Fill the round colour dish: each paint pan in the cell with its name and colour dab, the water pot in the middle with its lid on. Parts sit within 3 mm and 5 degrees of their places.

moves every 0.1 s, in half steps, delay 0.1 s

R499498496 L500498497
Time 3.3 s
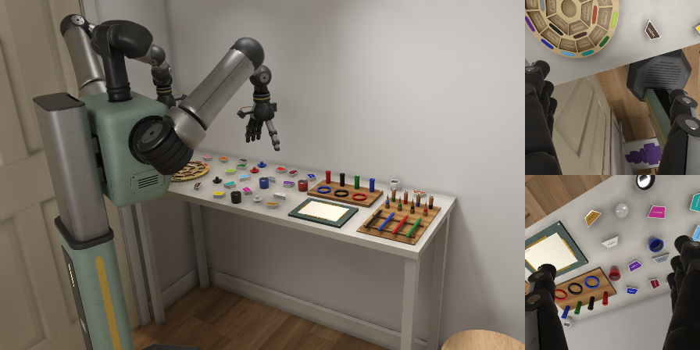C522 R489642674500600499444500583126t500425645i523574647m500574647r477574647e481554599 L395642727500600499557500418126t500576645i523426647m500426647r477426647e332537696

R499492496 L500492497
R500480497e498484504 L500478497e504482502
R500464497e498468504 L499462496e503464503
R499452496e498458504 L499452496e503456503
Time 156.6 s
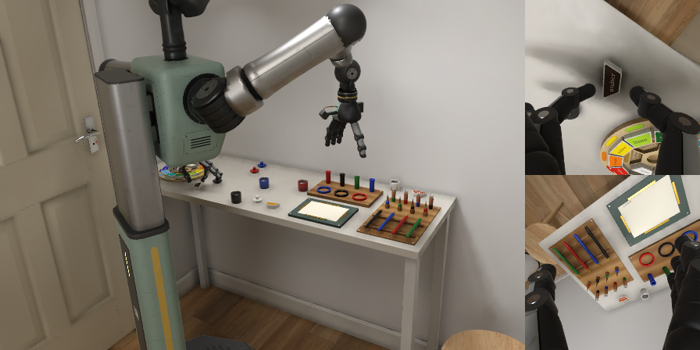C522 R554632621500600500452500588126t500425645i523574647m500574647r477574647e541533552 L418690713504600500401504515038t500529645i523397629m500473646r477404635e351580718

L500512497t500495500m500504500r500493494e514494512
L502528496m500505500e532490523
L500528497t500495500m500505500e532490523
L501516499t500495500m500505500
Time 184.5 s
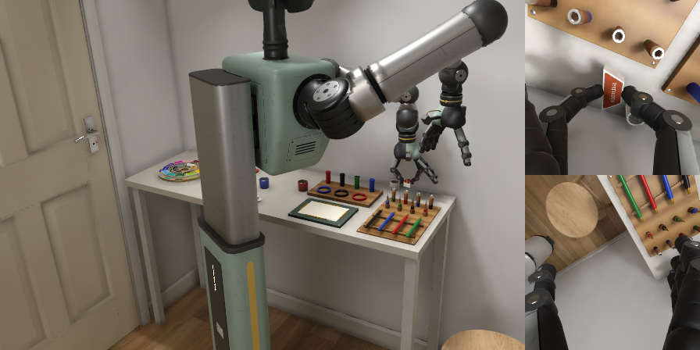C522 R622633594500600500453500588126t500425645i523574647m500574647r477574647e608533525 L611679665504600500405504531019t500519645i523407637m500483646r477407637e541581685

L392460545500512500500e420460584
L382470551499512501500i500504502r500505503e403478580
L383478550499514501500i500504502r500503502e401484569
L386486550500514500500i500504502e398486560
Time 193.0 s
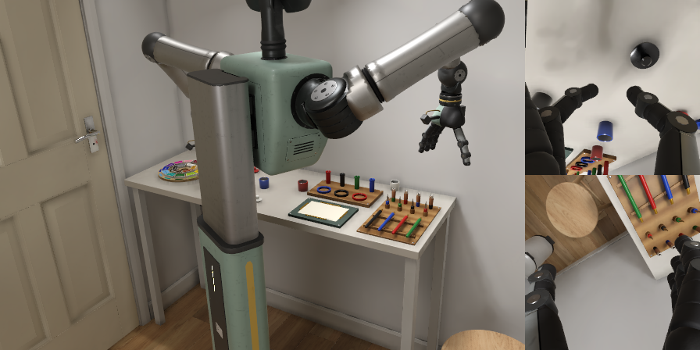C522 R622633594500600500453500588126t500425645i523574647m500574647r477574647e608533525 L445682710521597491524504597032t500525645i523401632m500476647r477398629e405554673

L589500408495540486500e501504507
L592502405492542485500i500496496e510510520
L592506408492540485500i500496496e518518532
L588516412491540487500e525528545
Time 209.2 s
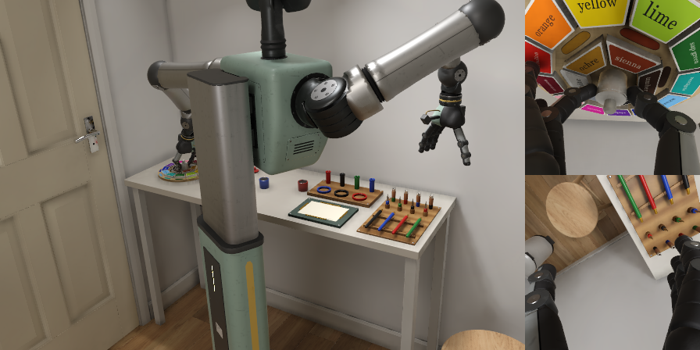C522 R622632594500600500453500588126t500425645i523574647m500574647r477574647e608533525 L400691759474591532428504430032t500525645i523418643m500475647r477416643e405578678

L499478499t500509500i500493496m500494500r500494496
L499460496i500487492m500494500r500489493
L500426494499500499500t500505500i500487491r500485490
L501398489497500497500i500487491e480464469
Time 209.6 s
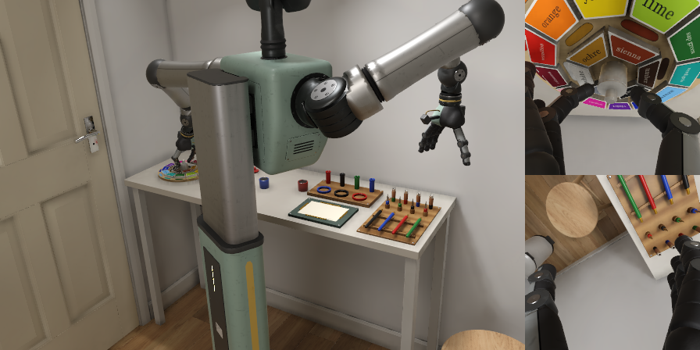C522 R622632594500600500453500588126t500425645i523574647m500574647r477574647e608533525 L400685759474591532428504430044t500532645i523409638m500470647r477409639e403574675

L509402468492500494500i500491493r500492493
L517426441484500488500i500494495r500495495
L525460415477500481500i500498498
L533484397471500477500i500497497r500497498
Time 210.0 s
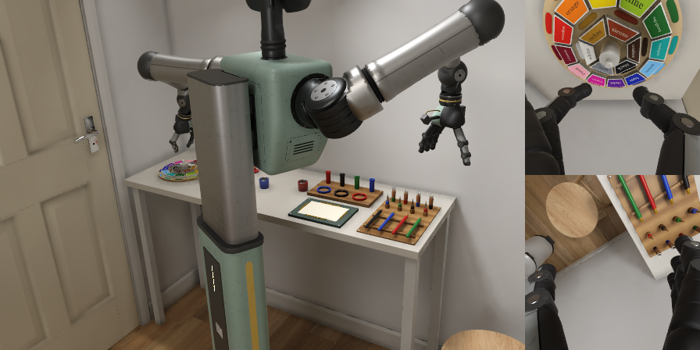C522 R622632594500600500453500588126t500425645i523574647m500574647r477574647e608533525 L403667750481595524428503430046t500533645i523400632m500469647r477400631e399566666

L535502393470500476500e483496464
L531512404471500477500e491492478
L525514426478500482500e498480489
L515508454486500488500
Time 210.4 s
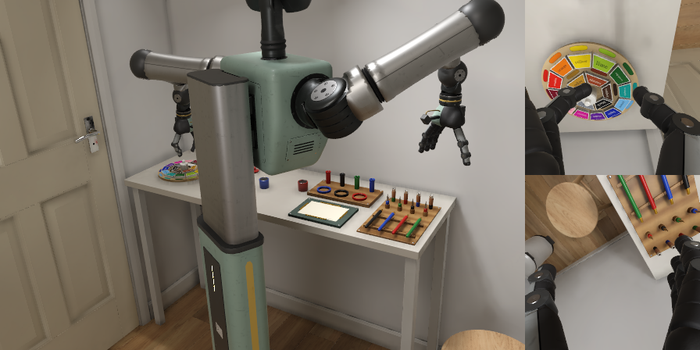C522 R622632594500600500453500588126t500425645i523574647m500574647r477574647e608533525 L411667729497600504429501430046t500533645i523400632m500469647r477397629e396563660

L508504476
hold
hold
L497498497
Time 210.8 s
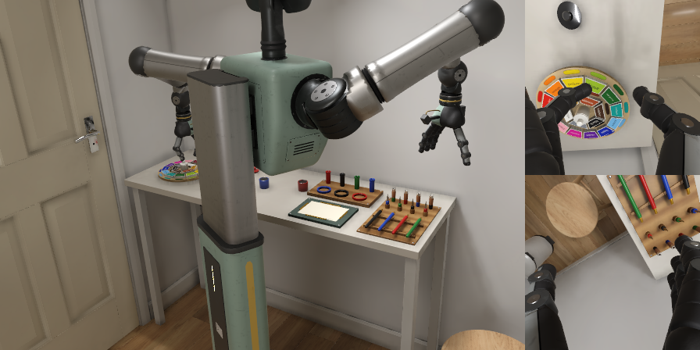C522 R622632594500600500453500588126t500425645i523574647m500574647r477574647e608533525 L412669725500600500429500430046t500533645i523400632m500469647r477398629e396563660

hold
hold
hold
hold
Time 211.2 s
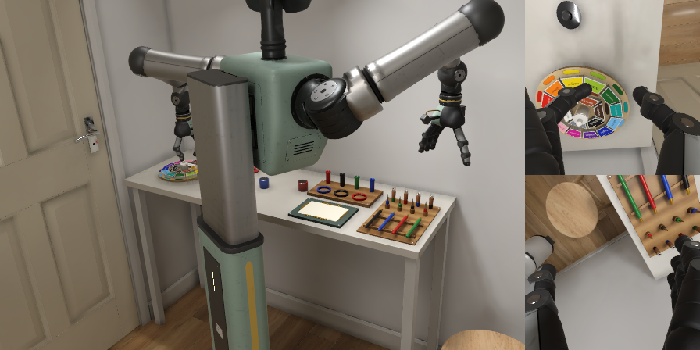C522 R622632594500600500453500588126t500425645i523574647m500574647r477574647e608533525 L412669724500600500429500430046t500533645i523400632m500469647r477398629e396563660

hold
hold
hold
hold
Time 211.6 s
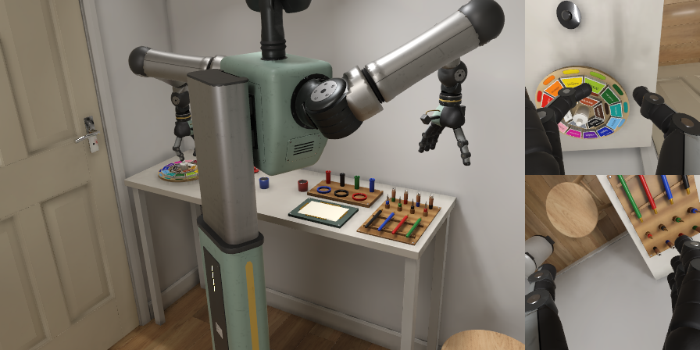C522 R622632594500600500453500588126t500425645i523574647m500574647r477574647e608533525 L412669724500600500429500430046t500533645i523400632m500469647r477398629e396563660

done
